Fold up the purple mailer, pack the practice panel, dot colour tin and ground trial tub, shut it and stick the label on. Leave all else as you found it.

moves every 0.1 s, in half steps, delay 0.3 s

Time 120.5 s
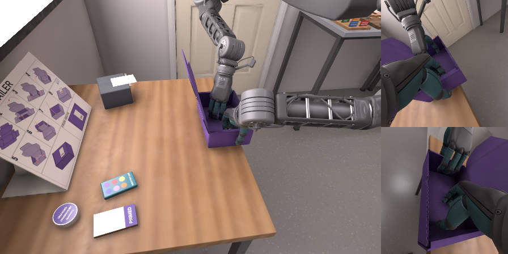C544 R528631405503600509465509407052t515514624i521580625m504581625r487580622e517566512 L537626367501600499514498401031t515476624i521430625m504430625r488430621e624575347

Rm500503501 L501436498503500499500
L496436479507500500500
L494456464509500501500
Ri500510500 L495484474
L499510490
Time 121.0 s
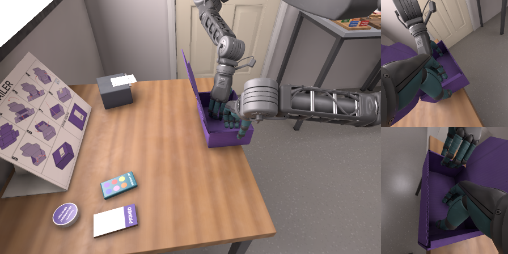C544 R528631405504600509465509407052t515514624i521580626m504581626r487580622e517566512 L536617367501600500514500401031t515476624i521430625m504430625r488430621e624573345

L502524501
Ri499510500 L502524501
L503524499m500499501
Rm501503501 L504530498m499498503
L506530499i500500501
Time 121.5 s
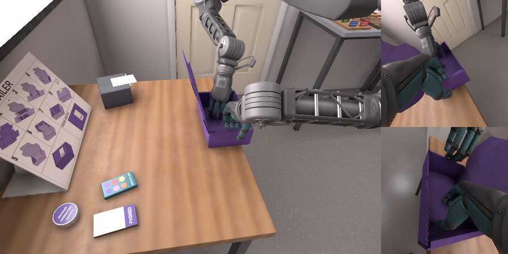C544 R528631405504600509465509407052t515514624i521580626m504581626r487580622e517566512 L535616363500600504514504401031t515476624i521430625m504432623r488430621e623572344

Ri499510499 Lm499495506
hold
Li500501500m499493507
Lm499492508
Li500502499
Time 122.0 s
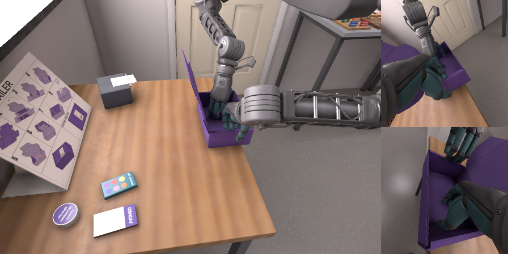C544 R528631405504600509465509407052t515514624i521581625m504580625r487580622e517566512 L535617363499600505514505401030t515476624i521429626m505434621r488430621e623573345

Ri500507500 Lm498491508
Ri500507501
Lm498489508
Ri500506501 L505528496i499501500m498489508
L505524496t500507500i499494500m498481508r499493500
